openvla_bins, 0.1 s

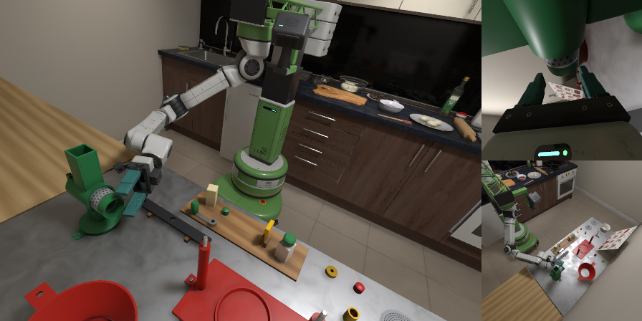R -274 100 554, -7 62 -78, -10 77 62, 68. Base. Camera 547, 14 -82 -56

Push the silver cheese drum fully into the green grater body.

131 122 125 128 128 128 184 128 128 128
